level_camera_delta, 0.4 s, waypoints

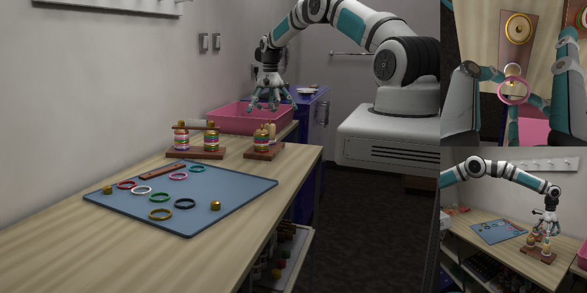R 194 276 1552, 0 100 -2, -36 2 93, 54, tips 0 -37 138, 105 -34 136, 20 28 135, -20 27 135, -102 -33 138. Base. Camera 443, 0 27 96, 100 0 0

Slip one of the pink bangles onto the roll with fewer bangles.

R508523510501500500485t500503499i500500500m498497498r500499500l500500500 B500500500
